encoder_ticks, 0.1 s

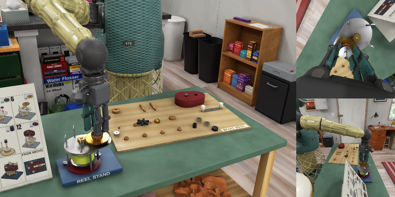R joints 113 16 52 67 -56 -72 80, 930 -79 153, 0 0 -100, -67 -74 1, 35. Torso joints 551. Camera 1755 49 631, -91 3 -42, 3 100 2
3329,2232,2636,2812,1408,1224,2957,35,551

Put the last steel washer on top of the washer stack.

3327,2232,2634,2813,1408,1227,2957,31,551
